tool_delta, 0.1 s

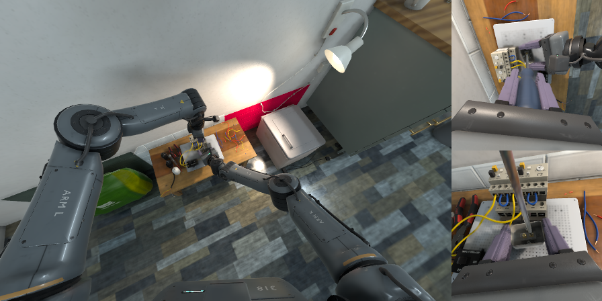R -134 850 366, -45 57 69, 84 0 55, 55. L -127 690 367, -1 100 1, 10 2 -99, 30. Base. Head -2 67. Camera 1180, 0 92 39, 100 0 0

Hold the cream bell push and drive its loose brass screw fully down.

R493501501500499499490 L500501489500499501470
